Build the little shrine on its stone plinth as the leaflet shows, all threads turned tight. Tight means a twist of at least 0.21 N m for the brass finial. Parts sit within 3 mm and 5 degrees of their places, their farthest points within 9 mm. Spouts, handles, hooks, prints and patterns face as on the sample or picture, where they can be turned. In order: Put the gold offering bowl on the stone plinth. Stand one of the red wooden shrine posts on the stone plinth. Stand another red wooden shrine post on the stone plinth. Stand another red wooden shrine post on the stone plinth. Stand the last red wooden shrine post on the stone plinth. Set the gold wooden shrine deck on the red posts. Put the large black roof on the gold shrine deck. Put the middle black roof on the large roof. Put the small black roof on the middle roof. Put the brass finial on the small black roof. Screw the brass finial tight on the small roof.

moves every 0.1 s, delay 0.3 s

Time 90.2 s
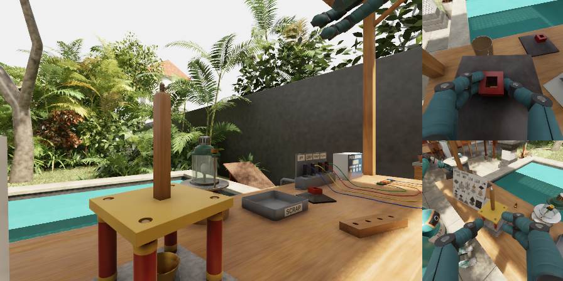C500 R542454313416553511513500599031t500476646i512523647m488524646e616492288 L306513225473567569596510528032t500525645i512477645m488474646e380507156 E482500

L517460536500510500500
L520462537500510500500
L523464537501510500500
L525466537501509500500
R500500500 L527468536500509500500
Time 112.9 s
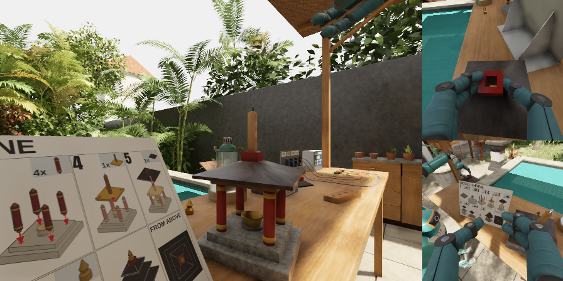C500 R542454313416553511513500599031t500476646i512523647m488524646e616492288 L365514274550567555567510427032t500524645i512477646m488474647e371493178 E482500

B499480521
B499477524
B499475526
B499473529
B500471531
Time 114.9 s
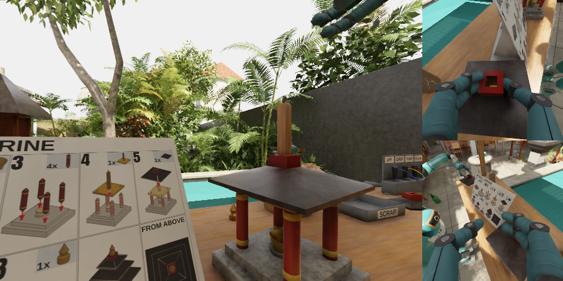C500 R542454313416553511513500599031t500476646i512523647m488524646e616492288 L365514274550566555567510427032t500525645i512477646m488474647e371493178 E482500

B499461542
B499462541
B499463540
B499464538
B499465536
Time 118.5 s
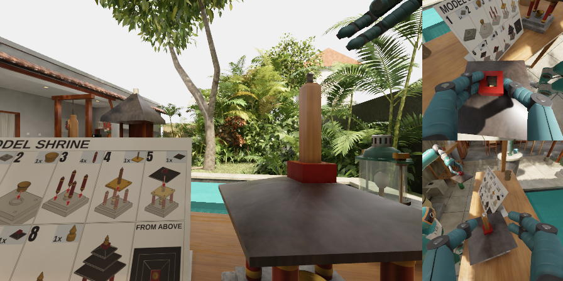C500 R557459313419554524529501596054t500464646i512535647m488535646e627497274 L378505276553566553563511423032t500525645i512477646m488474647e370489179 E482500

R549522497499516498500e519512456 L551479510501506499500
R549522497499516498500e514512459 L550480510500506499500
R549521497499516498500e513510456 L551480511501506499500
R550522498499516498500e509510460 L551481512501506499500
R550523498498516498500e507509460 L552482511500506499500
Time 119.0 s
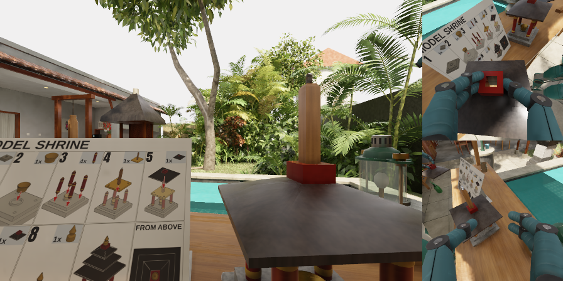C500 R587472312432557547558501582055t500464646i512535647m488535646e638505251 L408491283560566546553511416032t500525645i512477646m488474647e369485189 E482500

R549523498499516498500e503510466 L552482511500506499500
R549522498499516498500 L552481511501506500500
R549523498499517498500 L551482512501506500500
R549522498499517498500 L552482512501506499500
R548522498499516498500 L551483511500506499500
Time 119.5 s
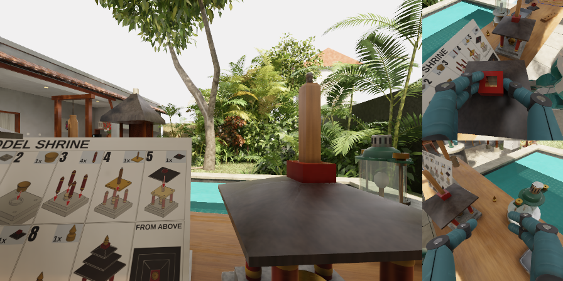C500 R611483311449559562577500563055t500464646i512535647m488535646e641511231 L434483288564565540544511411032t500525645i512477646m488474647e371483208 E482500

R548523499499516498500 L552483511501506499500
R548523499499516498500 L552484512501506499500
R548523499499516498500 L552484512500506499500
R548523499499516498500 L552484511500506499500
R549523499499517498500 L552485512501506499500
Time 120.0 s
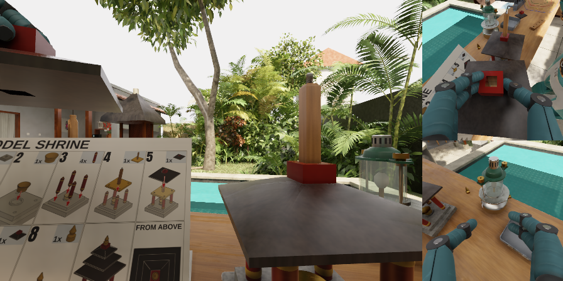C500 R638496310471562573593499537055t500464646i512535647m488535646e639517221 L462473294569565533534512407032t500525645i512477646m488474647e381478233 E482500

R548523499499517498500 L552486512501506499500
R547523499499516498500e496507497 L552486511501506500500
R547524500499516498500 L552486511501506500500
R548524500499516498500 L553487512501505499500
R548524500499516498500 L553489512500505499500
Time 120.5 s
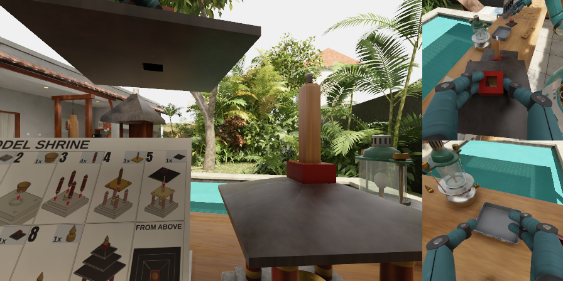C500 R665508310496564577600497508055t500464646i512535647m488535646e637520217 L491465300573564525523512403032t500525645i512477646m488474647e400471254 E482500

R547524500499517498500e499502505 L552491512500506499500
R547525501499517498500e498504511 L548496511501506499500
R547525502499516498500 L542500509501504499500
R546526503499516498500 L528502506501503500500t500485495m500517494
R544525503500516498500 L515501503
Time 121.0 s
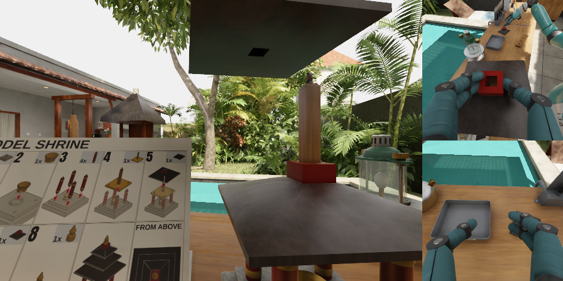C500 R694523310523565572597493475055t500464646i512535647m488535646e637521219 L522460307576563516511512401032t500525645i512477646m488474647e423464266 E482500

R539525504500515498500 L505501502
R532522505499513498500e499499520
R521515505499509498500 L500500500
R511508503500505499500
R505503501
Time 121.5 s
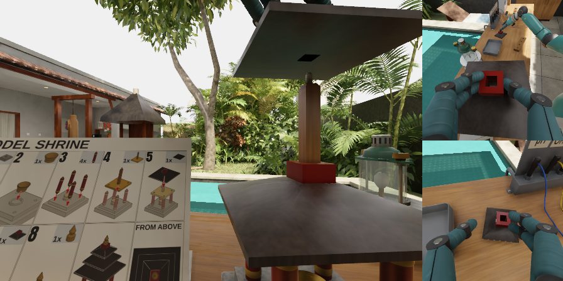C500 R715536311541566563588491453055t500464646i512535647m488535646e637520228 L530461309576563514508513401032t500525645i512477646m488474646e430463268 E482500

hold
hold
hold
hold
hold
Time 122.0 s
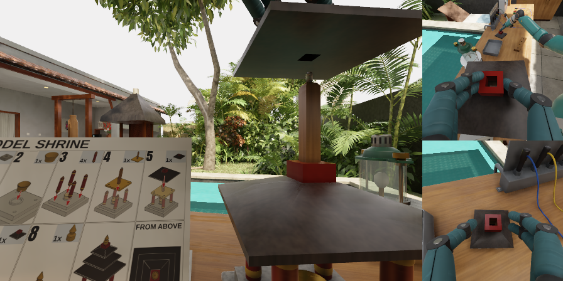C500 R720539312546565560584489447055t500464646i512535647m488535646e637519230 L530460309576563515508513401032t500525645i512477646m488474646e430463268 E482500

L500501500
L500505501499500499500
L500508501
L500510501
L500511501
L500513501
L500514500
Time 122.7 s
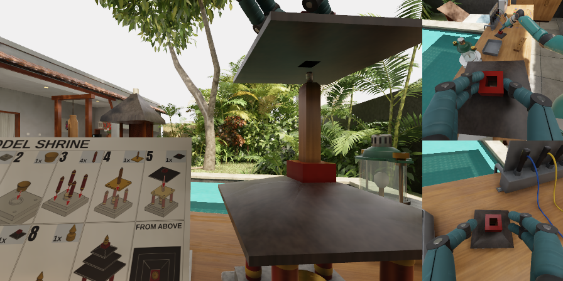C500 R720539312546565560584489447055t500464646i512535647m488535646e637519230 L530463309576563514508512401032t500525645i512477646m488474646e430465269 E482500

L500517500
L499520501
L500524500
L500528500
L500531500
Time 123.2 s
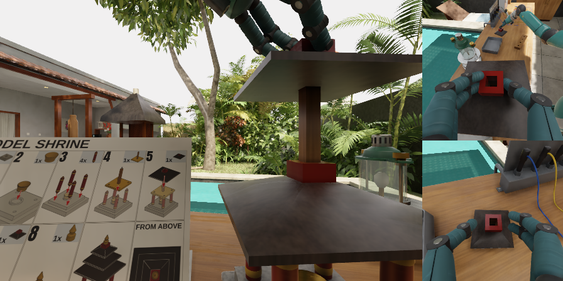C500 R720539312546565560584489447055t500464646i512535647m488535646e637519230 L530472309577563514508512401032t500525645i512477646m488474646e428471269 E482500

L499531500
L499527500
L499522500
L500516500
L500510500
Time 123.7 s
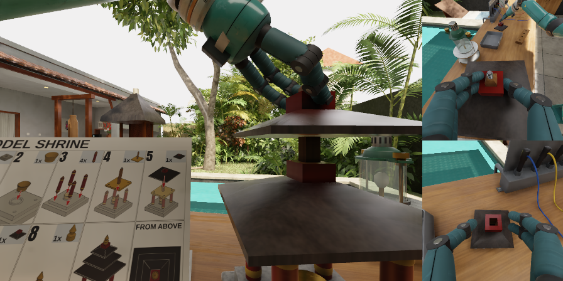C500 R720539312546565560584489447055t500464646i512535647m488535646e637519230 L530489309577563514508512401032t500525645i512477646m488474646e425481268 E482500

L500505500
L500502500
hold
hold
Lt500492498i500505499m500509498
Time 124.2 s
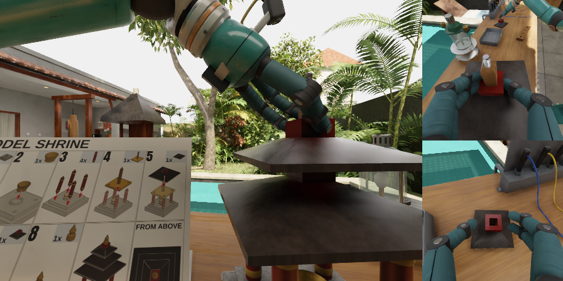C500 R720539312546565560584489447055t500464646i512535647m488535646e637519230 L530493309577563514508512401032t500525645i512477646m488474646e424484268 E482500

Lt500499500i500501500m500501500
Lt500501500i500498500m500499500
L500501500t500502500i500497500m500497500
Lt500504500i500495500m500497500
Lt500507500i500491501m500494500
Li500490501m500496500
Li500493500
Li500498500
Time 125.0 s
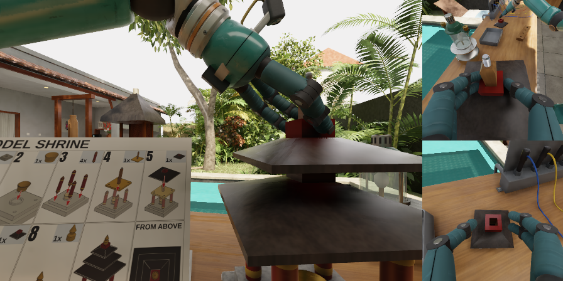C500 R720539312546565560584489447055t500464646i512535647m488535646e637519230 L530493309577563514508512401042t500530645i512472646m488469647e424484267 E482500

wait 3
R500501500
R500504500500501500500
R502510500
R504515501
R505519504
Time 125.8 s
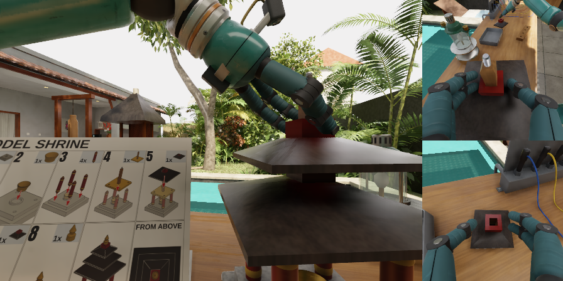C500 R720540312546565560584489447055t500464646i512535647m488535646e637520230 L530493309577563514508512401050t500534645i512467647m488467647e424484267 E482500

R506520506500501500500
R506517506
R505512506
R503507504
R501503502
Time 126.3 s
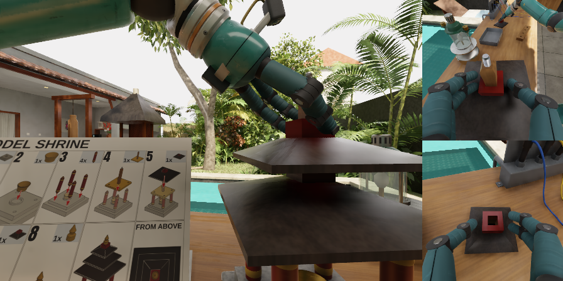C500 R722549314547565559583490446055t500464646i512535647m488535646e636520234 L530493309577563514508512401050t500534645i512467647m488467647e424484267 E482500

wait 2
Rt500504500i500495500m500496500
Rt500512500i500488500m500488500
Rt500512500i500487500
Rt500501499i500498499m500499500
Rt500507498i500495498m500495499
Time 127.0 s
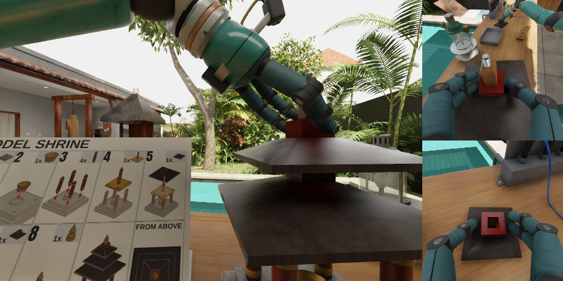C500 R723551315547565559583490446046t500468646i512531647m488531646e636520236 L530493309577563514508512401050t500534645i512467647m488467647e424484267 E482500

Rt500515495i500489497m500489497
Rt500523492i500483495m500482495
Rm500482494
Ri500484495m500481494
R501501500m500482495
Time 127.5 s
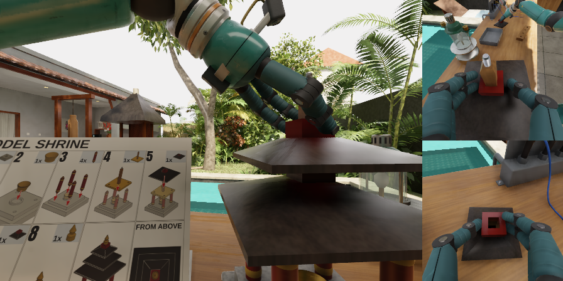C500 R723551315547565559583489446032t500476645i512523646m488527646e636520236 L530493309577563514508512401050t500534645i512467647m488467647e424484267 E482500

Ri500485495
R500501500t500519493
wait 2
R500500500 L499498500
R500498500 L498496500
R500492500t500518494i500486496m500483495e500499501 L494491499
R499484500500499500500e500498500 L489485498
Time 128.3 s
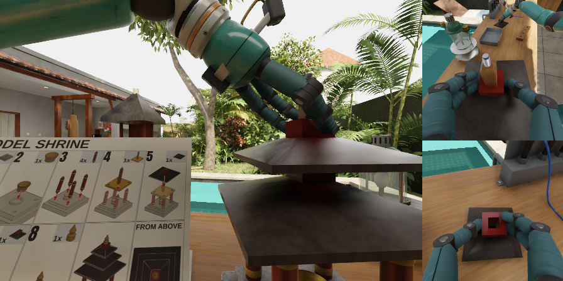C500 R723551315547565559583489446032t500476645i512523646m488526646e636520236 L530492309577563514508512401050t500534645i512467647m488467647e424484267 E482500

R494475500500496500500 L482478496500499499500
R487468499500493500500 L476473494499498498500
R476464499500489500500 L468472492498498498500
R467463499501486500500 L461470491498498497500
R459465499500484500500e501502482 L455471490497497497500
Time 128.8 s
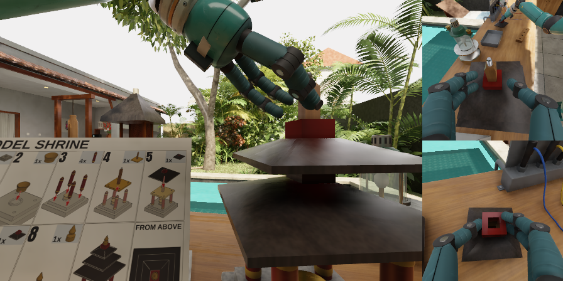C500 R719539315543565562587489452032t500476645i512523646m488526646e637518233 L521482307577562515510511401050t500534645i512467647m488467647e419480265 E482500

R455468498500483500500e500503485 L453473489497497496500
R453471498500483501500e500502487 L451474489497497496500
R452472498500483501500 L451475488498497497500
R451474498500482500500 L451477488497497497500
R451474499500482500500 L453478488497497496500
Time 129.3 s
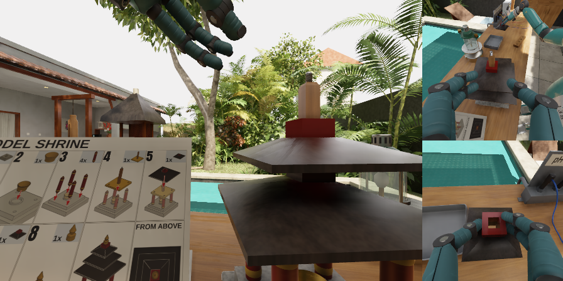C500 R699523314525565572596489476032t500476645i512523646m488526646e638518224 L499468302580557517516506401050t500534645i512467647m488467647e402477256 E482500

R450475499500482501500e501498498 L457482490497497497500
R450475499500482501500e501498501 L465485492498498498500
R450476499500483501500e502496502 L478490495
R450476499500483501500e502496503 L489496497499500499500
R450476500500482501500 L496498499
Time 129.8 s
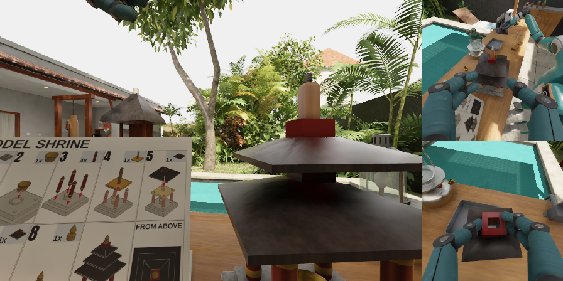C500 R672509313501565576599489508032t500476645i512523646m488526646e639517220 L475457297582554519522501402050t500534645i512467647m488467647e390476245 E482500

R449476500500482501500
R449476500500482500500
R449477499500483500500
R450478499500483501500
R449478499501483501500e505485511
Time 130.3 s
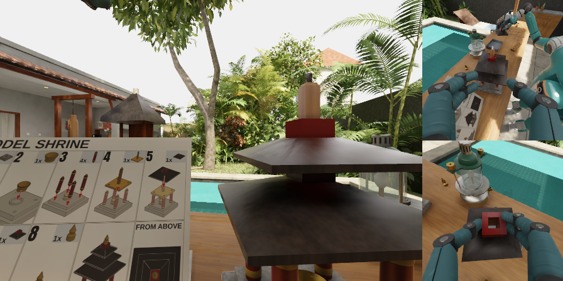C500 R641495313475566571590489541032t500476645i512523646m488526646e640513223 L472456296583553518522500402050t500534645i512467647m488467647e388476243 E482500

R449479500500483500500e507480508
R449480500500483500500e506479512
R449480500500483501500
R449478499501482501500
R449480499500482501500
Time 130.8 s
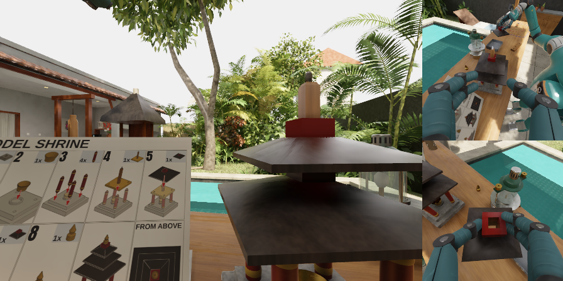C500 R616484312457566562575489565032t500476645i512523646m488526646e643504229 L472456296583553518522499402050t500534645i512467647m488467647e388476244 E482500

R449480500500483501500
R448480500500483500500
R447480500500483500500
R447481500500483501500
R448482500500483501500t500517494m500484495e495463519
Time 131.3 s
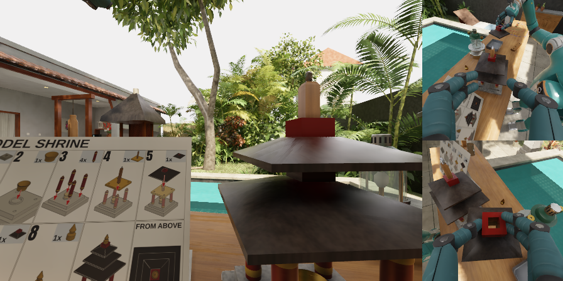C500 R587473311439565545551489585032t500476645i512523646m488526646e644493242 L472456296583553518522500402050t500534645i512467647m488467647e388475243 E482500

R448482500500483501500e494457517
R447483499501483501500e491453515
R446485500500483501500
R447486500500483500500
R450491500500484500500
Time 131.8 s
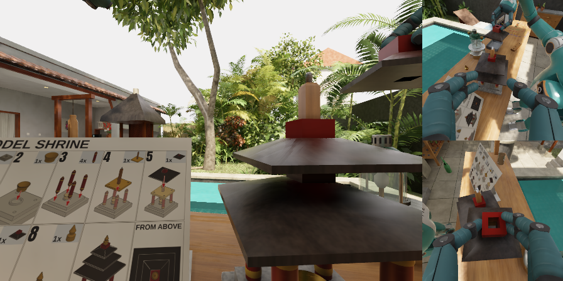C500 R558464311428565523522489597032t500476645i512523646m488526646e640471253 L472456296583553518522500402050t500534645i512467647m488467647e388476243 E482500

R457495500501486501500
R470499501501491501500
R483501501500495501500
R493502500
R499500500500499501500
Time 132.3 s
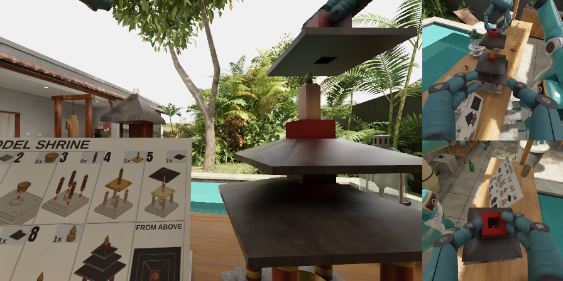C500 R535460310425566505496488599032t500476645i512523646m488526646e628441255 L472456296583553518522500402050t500534645i512467647m488467647e389476243 E482500

hold
hold
hold
R500501500
R500502500
R500505499501501501500
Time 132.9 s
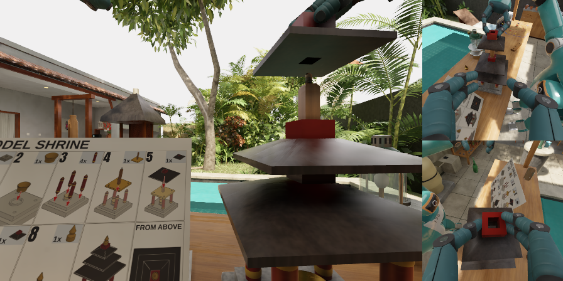C500 R533460310424565503494489599032t500476645i512523646m488526646e627439256 L472456296583553518522500402050t500534645i512467647m488467647e388476243 E482500

R499507498
R499510498501501501500
R500512499
R500514499501501500500
R500514499
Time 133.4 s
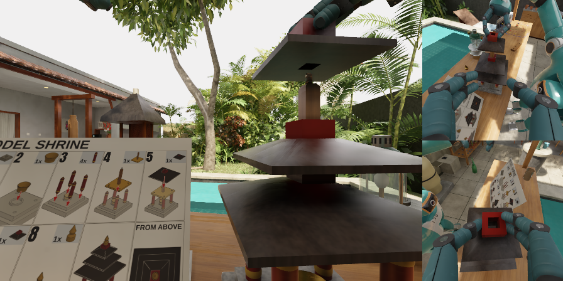C500 R532463310423564504495487599032t500476645i512523646m488526646e629442256 L472456296583553518522500402050t500534645i512467647m488467647e388476243 E482500

R500517500
R500520500
R501521500
R500519500
R500515500
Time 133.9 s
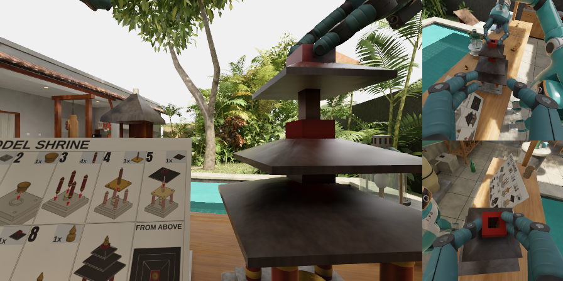C500 R532472309423564505496487599032t500476645i512523646m488526646e631446256 L472456296583553518522500402050t500534645i512467647m488467647e388476243 E482500

R500510500
R500505500
hold
hold
hold
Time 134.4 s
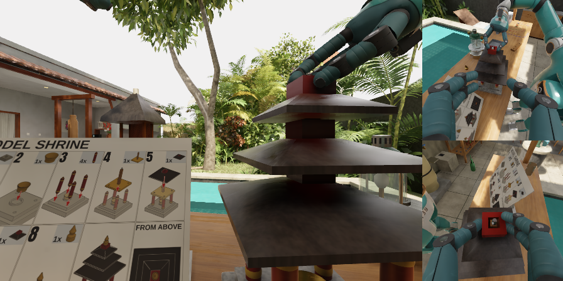C500 R532479309423564505496487599032t500476645i512523646m488526646e632449256 L472456296583553518522500402050t500534645i512467647m488467647e388476243 E482500

R500500500t500509498i500493498m500492498
Rt500501500i500499500m500499500
Rt500499500i500502500m500501500
Rt500497500i500503500m500503500
Rt500496500i500504500m500503500
Rt500494500i500508500m500506500
Rt500494500i500507500m500503500
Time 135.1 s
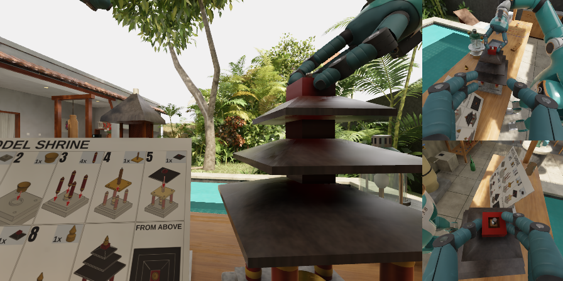C500 R532479309423564505496487599035t500474645i512524646m488528647e632449256 L472456296583553518522500402050t500534645i512467647m488467647e388476243 E482500

Rm500502500
hold
hold
Ri500501500
hold
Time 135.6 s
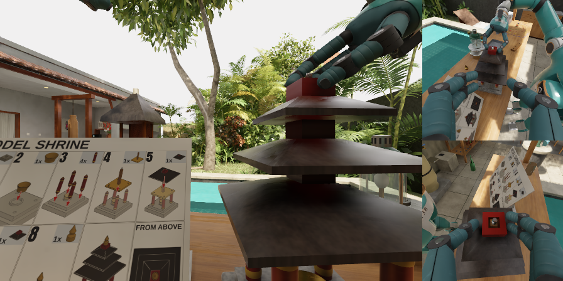C500 R532479309423564505496487599049t500466645i512533646m488533647e632449256 L472456296583553518522500402050t500534645i512467647m488467647e388476243 E482500

hold
R501499500
R502497500
R506492500
R510487500
R517484502499501502500
R524484506499503504500
R532490513498506507500e514536495
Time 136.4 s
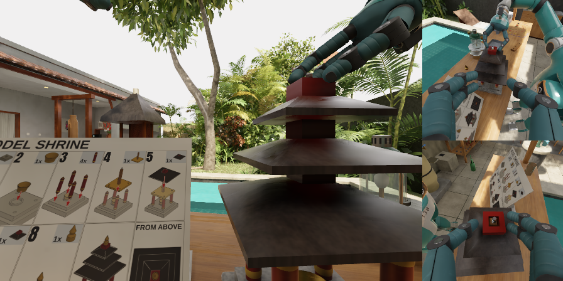C500 R536475310423564506496487599049t500466645i512533646m488533647e633451256 L472456296583553518522500402050t500534645i512467647m488467647e388476243 E482500

R538499519497508510500
R541508526497510511500
R540513530497511512500
R535518533496511512500
R530520536496511510500
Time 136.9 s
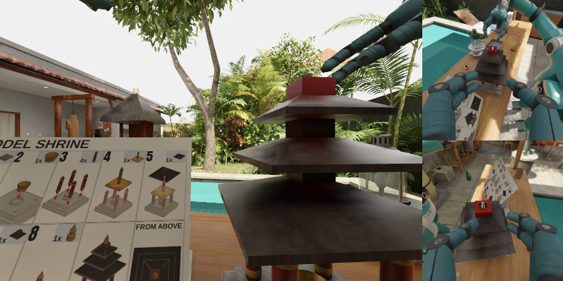C500 R554473319415551514511492599049t500466645i512533646m488533647e640470253 L472456296583553518522500402050t500534645i512467647m488467647e388476243 E482500

R521521538496509504500e499498505
R513521537496507498500e494483512 Le500501502
R505519531496505493500e491481518 Le499498497
R500515525496503490500e489484520 Le500496497
R498515522496502489500
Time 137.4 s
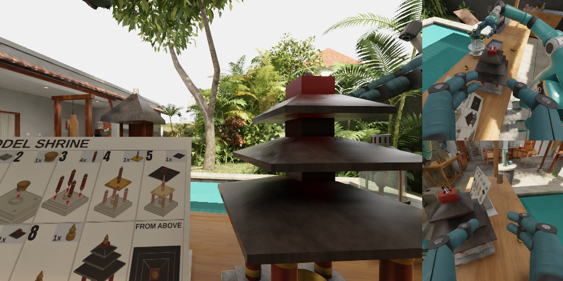C500 R567483339414545524528501596050t500466645i512533646m488533647e640475254 L472455296583553518522499402050t500534645i512467647m488467647e388476244 E482500

R498517521496502489500
R497514519496502489500
R497510512497502492500
R498505506
R499502501500500499500
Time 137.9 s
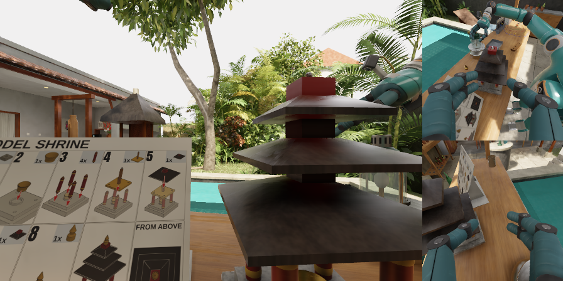C500 R566492350425562523531503595050t500466645i512533646m488533647e634472266 L472456296583553518522500402050t500534645i512467647m488467647e388475243 E482500

hold
R500500500
hold
Rt500503500i500496500m500496500
R499501501500500499500t500505499m500496499
R498503504499500497500t500503500m500497500
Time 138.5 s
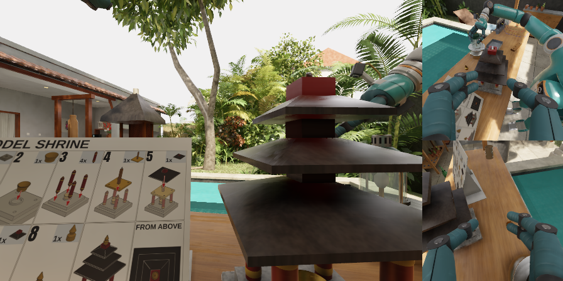C500 R565493350426563523532502595049t500466645i512533646m488533647e633473268 L472456296583553518522500402050t500534645i512467647m488467647e388475243 E482500

R495509509498500494500t500506499i500496499m500495499
R492515514498499490500t500511498i500491498m500490498
R488521519497498486500t500499501i500500501m500501500
R487526522496499484500i500503501m500504501
R486530522495499483500
R487531521495499482500
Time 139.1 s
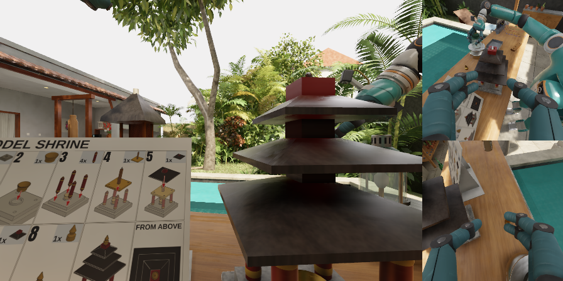C500 R563498355434572520531501595031t500477644i512525645m488524645e627477278 L472456296583553518522500402050t500534645i512467647m488467647e388475243 E482500

R487531521496498482500
R487532520496498482500
R488534519496499482500
R488534518496499482500
R489534517496498483500
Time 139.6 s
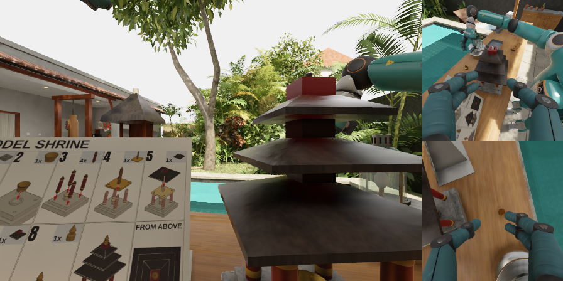C500 R556514366459591511528501596042t500470646i512529646m488529646e608480295 L472456296583553518522500402050t500534645i512467647m488467647e388475243 E482500

R490533515496498484500
R492531511496499485500
R494525507497499487500
R497516504499499492500
R499508502500500496500
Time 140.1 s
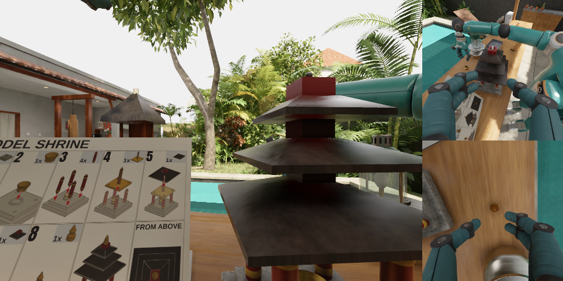C500 R551534375492600501525501597042t500470646i512529646m488529646e584483305 L472456296583553518522500402050t500534645i512467647m488467647e388475243 E482500

hold
R500501500
hold
hold
hold
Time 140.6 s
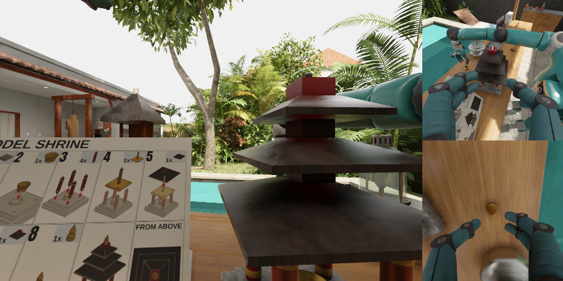C500 R550539377500600500525500597042t500470646i512529646m488529646e578483307 L472456296583553518522500402050t500534645i512467647m488467647e388475243 E482500

R500502500
R499504500
R498510499
R497515499
R497521499
R498524499
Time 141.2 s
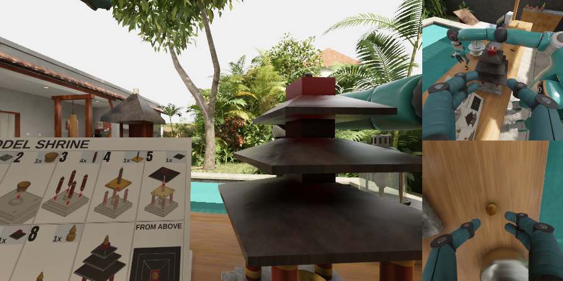C500 R550541376500600500525500597042t500470646i512529646m488529646e578485307 L472456296583553518522500402050t500534645i512467647m488467647e388475243 E482500

R499526499
R500525500
R500520500
R499514500
R500507500
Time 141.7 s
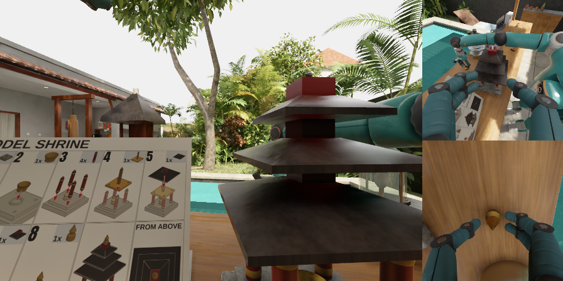C500 R549553376500600500525500597042t500470646i512529646m488529646e576491306 L472456296583553518522500402050t500534645i512467647m488467647e388475243 E482500

R500504500
hold
hold
Rt500504500i500496500m500496500
Rt500512500i500488500m500488500
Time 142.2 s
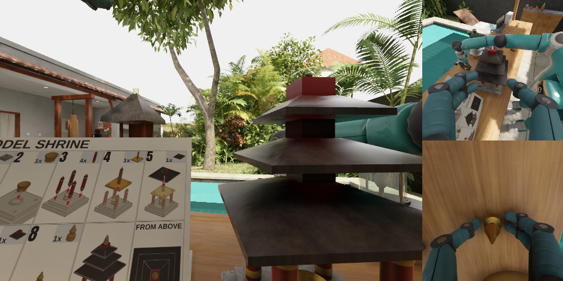C500 R549558376500600500525500597042t500470646i512529646m488529646e575493306 L472456296583553518522500402050t500534645i512467647m488467647e388475243 E482500

Rt500512500
Rt500512500i500488500m500488500
Rt500503498i500499499m500499499
Rt500511495i500495497m500492496
Rt500518491i500489495m500486494
Rt500520491i500487495m500484494
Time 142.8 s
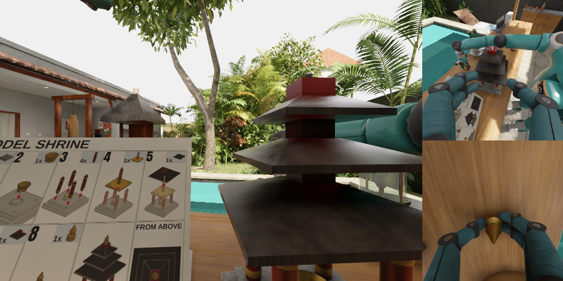C500 R549557376500600500525500597021t500480646i512517647m488520647e575492306 L472456296583553518522500402050t500534645i512467647m488467647e388475243 E482500

Rt500518493i500488496m500484495
Rt500513495i500491497m500487496
hold
hold
R500499500
